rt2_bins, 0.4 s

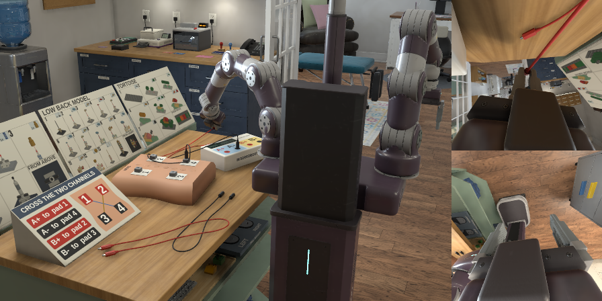R 345 -228 1054, 0 0 -100, 0 -100 0, 94. L 479 607 897, 71 20 -68, 0 96 29, 12. Base. Camera -1510 -311 1600, 86 37 -35, 40 -92 0

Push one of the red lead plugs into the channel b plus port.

0 128 128 128 128 128 128 0 107 84 170 195 179 121 255 128 128 128
